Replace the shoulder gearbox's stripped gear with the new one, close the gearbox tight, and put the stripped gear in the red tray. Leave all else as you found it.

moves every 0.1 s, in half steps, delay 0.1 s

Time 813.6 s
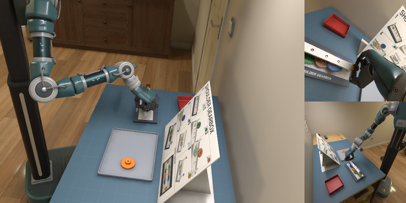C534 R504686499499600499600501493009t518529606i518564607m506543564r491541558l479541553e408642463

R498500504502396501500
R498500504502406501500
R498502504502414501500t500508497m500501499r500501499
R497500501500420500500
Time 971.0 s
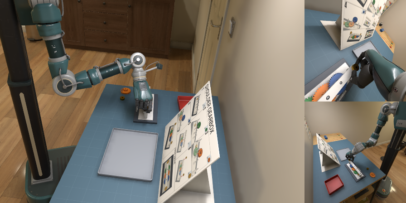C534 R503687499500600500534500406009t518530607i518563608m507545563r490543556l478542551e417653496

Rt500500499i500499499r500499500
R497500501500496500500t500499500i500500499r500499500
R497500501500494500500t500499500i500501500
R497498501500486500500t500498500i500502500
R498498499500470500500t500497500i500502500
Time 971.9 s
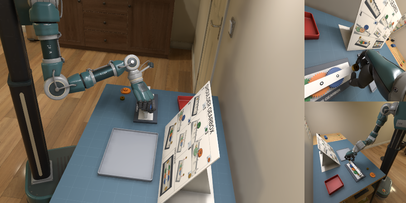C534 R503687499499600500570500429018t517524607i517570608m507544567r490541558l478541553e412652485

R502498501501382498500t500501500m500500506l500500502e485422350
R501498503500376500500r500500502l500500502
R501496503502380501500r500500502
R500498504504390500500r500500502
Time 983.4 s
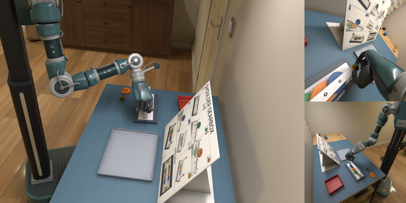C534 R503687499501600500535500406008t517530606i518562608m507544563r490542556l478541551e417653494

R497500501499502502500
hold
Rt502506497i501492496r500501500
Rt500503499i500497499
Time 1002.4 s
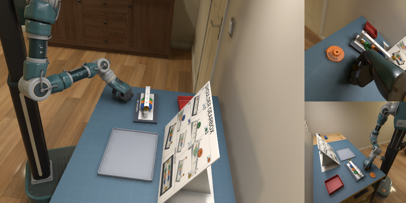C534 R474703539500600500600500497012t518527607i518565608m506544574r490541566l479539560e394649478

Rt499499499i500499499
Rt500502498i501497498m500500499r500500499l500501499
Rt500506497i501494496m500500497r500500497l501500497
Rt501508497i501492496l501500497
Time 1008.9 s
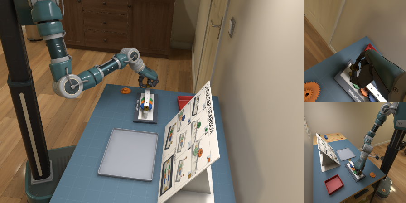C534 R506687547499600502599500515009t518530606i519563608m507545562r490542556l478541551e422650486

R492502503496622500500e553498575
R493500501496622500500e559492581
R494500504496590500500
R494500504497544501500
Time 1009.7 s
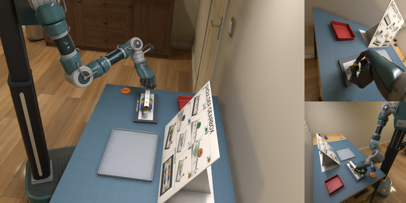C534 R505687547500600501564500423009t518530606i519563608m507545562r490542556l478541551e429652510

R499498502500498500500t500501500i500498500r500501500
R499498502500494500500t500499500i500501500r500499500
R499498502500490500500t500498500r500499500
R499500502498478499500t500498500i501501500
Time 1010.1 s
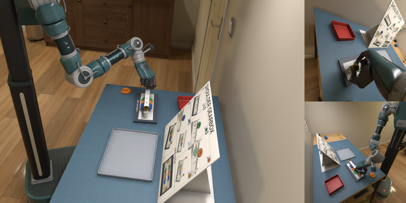C534 R505687548500600500565501424010t518529607i518564609m507545562r490542556l478541551e429652510

R500500500500462500500t499497500i500502500
R500498500500440500500t499495500i499505500m500499503r500499502l500499501e499494426
R498498499500420500500t499497500i498505499m500499506r500498503l500498505
R500498500501404498500i499503499r500499506l500499504
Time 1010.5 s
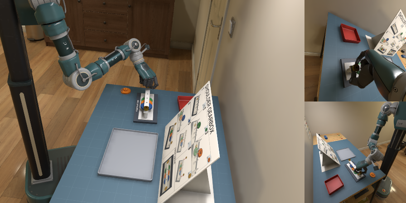C534 R505687548499600500582500443015t517526607i518567608m507545563r490541557l478541551e428651502

R500500500500394500500m500500506r500500504e518462375
R502498501502388501500m500500506r500499503l501500502
R501498503502386501500i500499500m500500505r500500502
R501496503503386499500r500500502l500500502
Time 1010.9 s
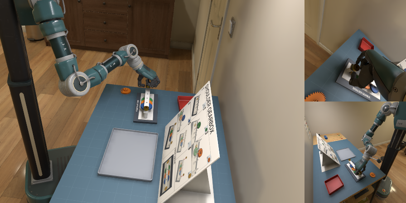C534 R505687548499600499599501510018t517524607i517570607m507544571r490540562l478540556e432645479

R500498504503388499500r500500502l500500502
R501498503502394501500r500500502
R501496503502402501500m500500501l500500502
R502496501502408501500r500501501
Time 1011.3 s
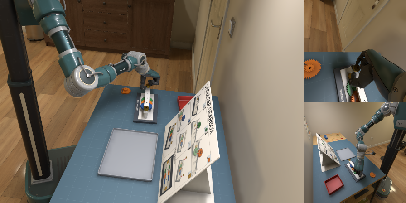C534 R506687548500600499564501576017t517524607i517569607m507544574r490540565l478539558e444629463

R501496503504410502500l501500501
R500496504502408501500
R498496504502400501500
R496498505502392501500
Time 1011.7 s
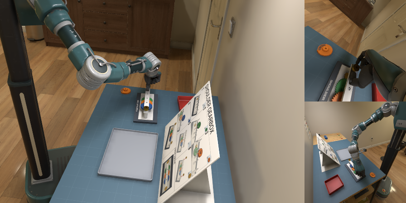C534 R506687548500600499507501600017t517524607i517569607m507544575r490540566l479539559e455621465

R496498505501388503500
R495498507499386502500
R496496505500386500500
R497496503500396500500e553470590
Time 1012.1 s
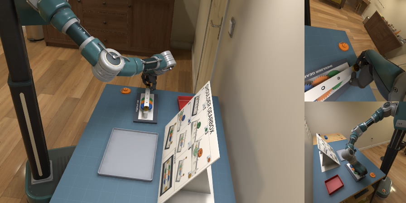C534 R506687549500600500436499577017t517524607i517569607m507544575r490540566l479540559e466620480

R497496501497434501500
hold
hold
hold
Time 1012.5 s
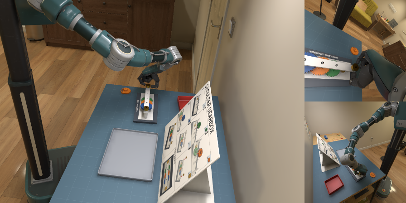C534 R506687550499600500408499538017t517524607i517569607m507544575r490540566l479540559e473616492

Rt500501500
Rt501505499i501495500
hold
Rt500504500i500495500
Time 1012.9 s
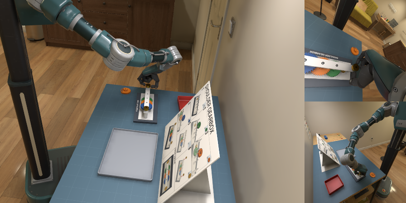C534 R506687549499600500408499538015t517526607i517568608m507544575r490540566l479540559e473616492

Rt500498500
Rt500500499i500498499m500500499
Rt500504498i501495498m500500497r500500497l500500497
Rt500507497i501493496
Rm500500497r500500497
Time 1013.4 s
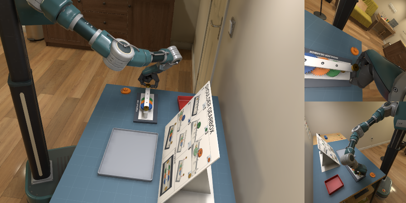C534 R506687549499600500408499539011t517528606i518564607m507544573r490540565l479540559e473616492

R497498501500516500500t501508498i501492497m500500497r500500497l501500498
R497498501500544500500m500500497l501501498
R496500498501576498500i501492497m500500497r500500497l500500498
R497500497501602498500t501508497i501492497m500500497r500500497l500500498e456512410
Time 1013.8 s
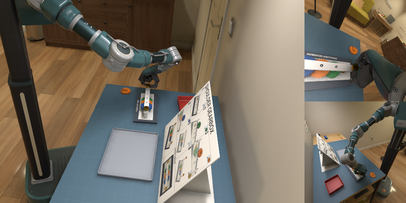C534 R506687550499600500413499550009t517529606i518563607m507544569r490540561l479540555e472617489

R497500497500618500500m500500497l500500498
R497500497500622500500m500500497r500501497l500501498
R496500498501614498500m500500497l500501498
R494500500503602499500
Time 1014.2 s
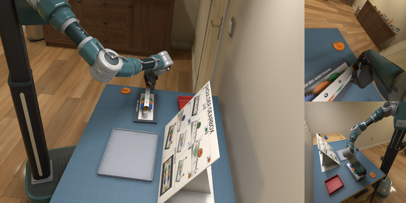C534 R507686549499600499471501596008t516530606i518563607m507544565r490540558l479540553e462619471

R494500500503592499500t503507497i502491496m500501498r499501499l500501499e456506455
R494500500501586498500
R493500501501584498500
R492500503500586500500r500502499
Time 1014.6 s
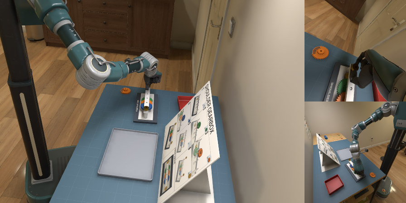C534 R507686548499600500536500593009t517530606i518563608m507545563r490542556l478542551e453620461

R492500503500594500500e442568523
R492500503501604498500
R492500503499614497500
R493500506498620499500
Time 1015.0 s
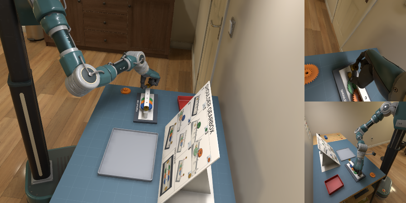C534 R506686547499600501585501553009t517530606i518563608m507545562r490543556l478542551e442631464

R493500506498622499500e463576619
R495500507498622499500e475560631
R495500507498624499500e488544641
R497500507498622499500e500528643
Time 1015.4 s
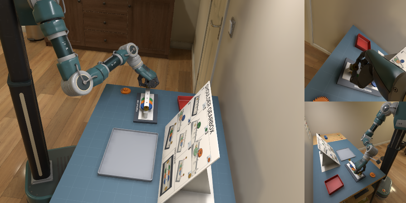C534 R505687547499600501597501474009t517530606i518563608m507545562r490543556l478542551e433646485

R497500507496590500500
R498498506496544500500
hold
hold
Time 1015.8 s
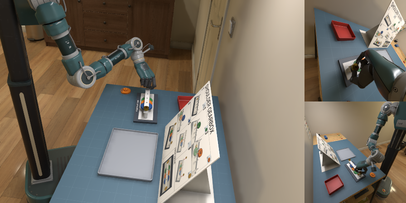C534 R505687547500600500564500423009t517530606i518563608m507545562r490543556l478542551e433650505

R500500504i501492497
R502500505500498500500t501503499i500496499
R500500504500494500500t500499500i501500500
R500500504500490500500i500501500
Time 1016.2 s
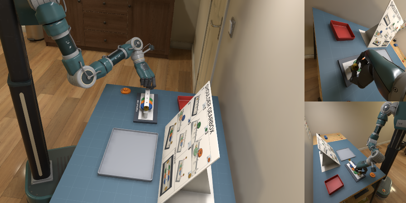C534 R505687547500600500564500423009t517530606i518563608m507545562r490543556l478542551e433650506

R501500503500476500500t500498500i500501500
R501500503500460500500t500498500i500501500
R500500500500438500500t500496500i500503499
R500500500500420500500t500495500i499504499m500499505r500498504l501498502e504482408
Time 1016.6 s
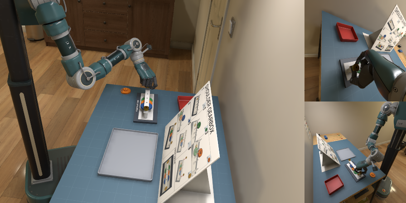C534 R505687548500600500578500438013t516527606i518566608m507545562r490543556l478542551e433650497

R498498499500404500500t500497500m500499506l501497503
R499498502500394500500m500500506r500498507l500498506
R499498502500388500500t501501500m500500506r500500504e528438384
R501498503500386500500m500500505r500500504l500500503
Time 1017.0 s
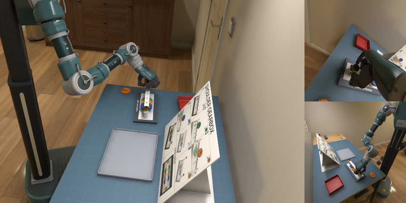C534 R506687548500600500600500490018t516523606i517569607m507544568r490541560l479539555e434645481

R501498503502386501500m500499504l501500502
R498500504502388501500r500500502
R498498504502398501500r500500502l500500502
R498496504502410501500l500500501e563426474
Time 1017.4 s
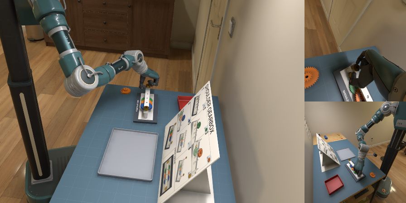C534 R506687548499600499577501563017t517524606i517569607m507543574r490541564l479539558e444629463

R501496503502416501500r500499501
R502498501502418501500
R501498503502416501500
R498498504502408501500
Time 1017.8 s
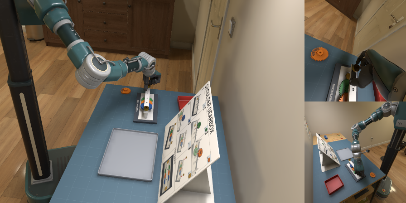C534 R506687548500600499528501596016t517525606i517569607m507543574r490540566l479539559e455618461

R498498506502398501500
R495498507502390501500
R495496507500388500500
R496498505499386502500
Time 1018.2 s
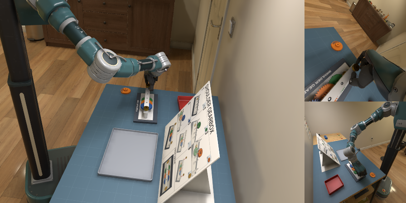C534 R506687549500600500461500592017t517525606i517569607m507543574r490540566l479539559e464618472

R495498502497386501500
R495498502497414501500
R496496500497456501500
R496498498
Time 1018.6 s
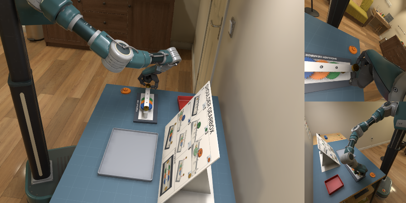C534 R506687550500600501410499543017t517525606i517569607m507543574r490540566l479539559e472616490

hold
hold
Rt500503500i500497500
Rt500505500i500495500
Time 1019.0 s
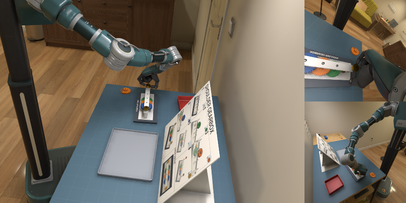C534 R505687549499600500408499538017t517525606i517569607m507543574r490540566l479539559e473616492

hold
Ri500495500
Rt500497500i501495501
Ri500498500
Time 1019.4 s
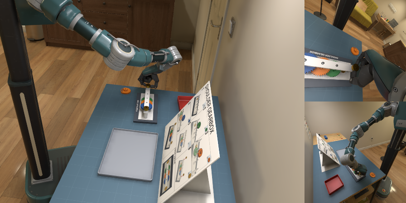C534 R506687549499600500408499538010t517528607i518564608m507543574r490540566l479539559e473616492

Rt500502498i500498498r500500499
Rt501507497i501495496m500500497r500500497l501500498
R500500500501506498500t501510497i502492496
R498498499501530498500m500500497r500500497l501500497e494500474
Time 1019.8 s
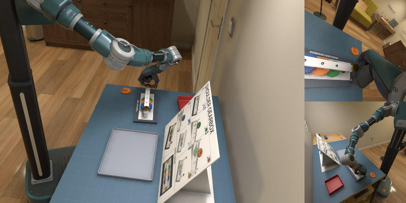C534 R506687549499600500408499538009t517528606i518563607m507543573r490540565l479539559e473616492

R498498499500560500500t500508498i501491497m500500497r500500497
R499500497500590500500t501509497m500500497r500500497l501500497
R498500499500610500500m500500497r500500497
R499500497500620500500m500500497r500500497l500500498e444506400
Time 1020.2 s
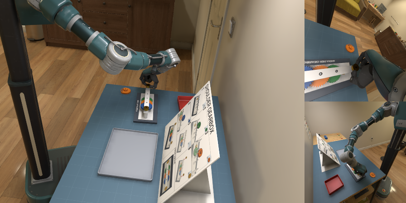C534 R506687549500600500435500576008t517530606i518562608m507543568r490540561l480539555e466618478

R498500499500620500500i502490496m500500497r500501497l500500498
R498500499501608498500
R496500500503594499500i502491496m500501497l500501498
R496500500501586498500e459508463
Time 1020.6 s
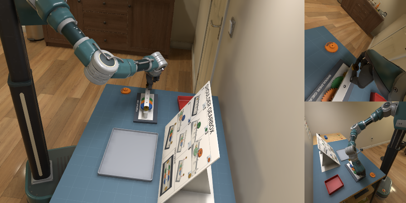C534 R506687548499600499499501600008t517530606i518563608m507543565r491540558l479539553e459617465

R496500500501582498500r499501499l500501499
R495500502501582498500
R493500501500584500500
R495500502498594499500i501490495m500501499r500501499l500501499
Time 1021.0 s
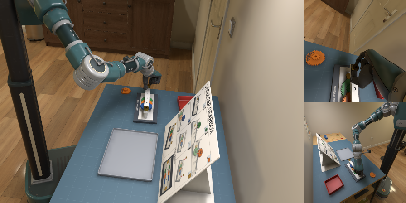C534 R506687548499600500553500585008t517530606i519563608m507544563r490541557l479540551e451620460

R495500502498606499500
R495500502499616497500
R495500502499622497500
R495500502498624499500
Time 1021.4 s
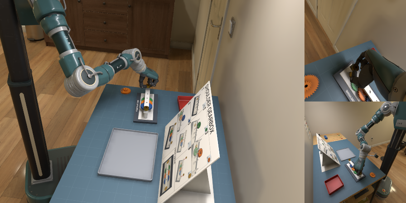C534 R506687548499600501595501530008t517530606i518562608m507545562r490542556l478541551e441635468

R495500502498624499500
R495500502496624500500e493546640
R496500505496616500500
R496500505497576501500
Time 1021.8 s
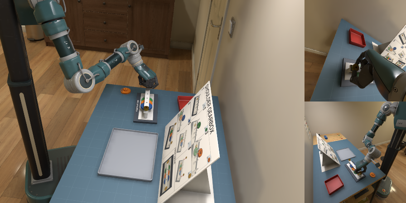C534 R505687547500600502586501449008t517530606i518562608m507545562r490542556l478541551e435648493

R497498503497532501500
hold
hold
Rt501506497i501493497r500501500
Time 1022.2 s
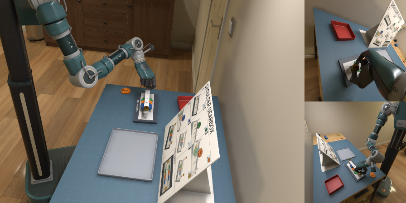C534 R505687548500600501564501423008t517530606i518563608m507545562r490542556l478541551e435649504

Rt500502499i500497499
R499500502500496500500t500499500i500501500r500499500
R499500502500490500500t500498500r500499500
R497500501500476500500t500498500i500501500
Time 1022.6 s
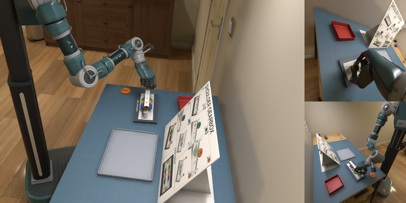C534 R505687548500600500565500424010t516529607i518564608m507545562r490542556l478541551e435649504

R497500501500462500500t500497500i500502500
R498500499500440500500t500495500i500505500m500499502r500500501l500499501e500488428
R500500500500420500500i499505499m500499506r500498503l500499503
R501498498500404500500t500498500i499503500r500499506l501498506
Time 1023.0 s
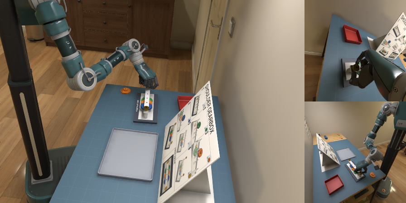C534 R505687548500600500586500449016t516525607i517568608m507545563r490542557l478541551e435648496

R500498500500394500500m500500506r500499504e518450381
R499498502503388499500m500500506
R501498503503386499500r500500502l500500502
R501498503502386501500m499500503
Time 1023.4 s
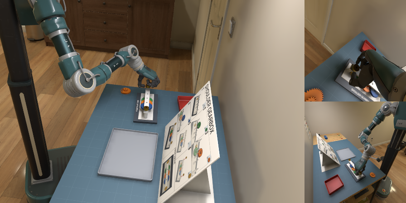C534 R506687548500600500598500520018t516524607i517570608m507544572r490540562l479539557e438640474

R501498503502388501500r500500502l500500502
R501498503502400501500r500500502e564414456
R499498502502412501500r500500502l500500502
R500496500502420501500r500500502
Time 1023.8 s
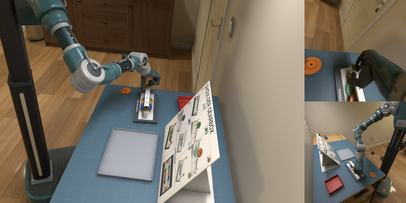C534 R506687548500600499560501580018t516524607i517570608m506544574r490540564l479539559e449624461

R499496502502420501500
R501496503502420501500
R500498506502414501500
R498498506502406501500
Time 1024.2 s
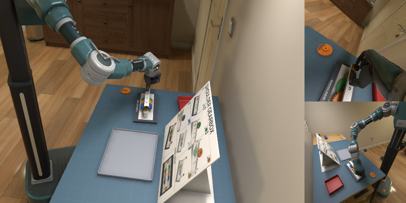C534 R506687548500600499509501600018t516524607i517570608m506544574r490540566l478539560e458616462

R496498505502396501500
R496498505500390500500
R496498505500386500500
R496498505500386500500
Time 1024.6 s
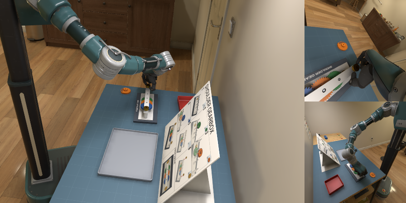C534 R506687549500600500441500581018t516524607i517570608m506544574r490540566l478539560e466617475

R495498502497404501500
R496498500497444501500e527486555
hold
R499498497498496499500
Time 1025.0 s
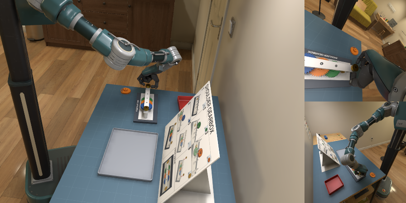C534 R506687549499600501408499539018t516524607i517570608m506544574r490540566l478539560e474614491

hold
Rt500502500i500498500
Rt501505500i501495500
Ri501495500
